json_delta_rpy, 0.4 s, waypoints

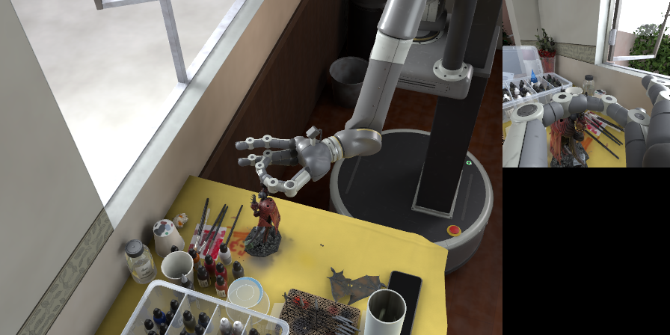R 287 674 201, 69 73 -1, 73 -69 0, 0, tips 0 -9 156, 30 94 176, 0 5 159, -30 95 176. Camera -105 1470 1253, 30 -59 -75, -92 -37 -8

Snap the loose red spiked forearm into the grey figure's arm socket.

{"arm": {"position": {"x": 0.7, "y": -0.4, "z": 7.5}, "rotation": {"roll": 0.2, "pitch": -0.3, "yaw": -0.1}, "thumb": {"thumb_x": 0.0, "thumb_y": 14.3, "thumb_z": -9.2}, "index": {"index_x": 0.0, "index_y": 3.7, "index_z": -1.3}, "middle": {"middle_x": 0.0, "middle_y": -24.3, "middle_z": -17.2}, "ring": {"ring_x": 0.0, "ring_y": 2.6, "ring_z": -1.1}}}
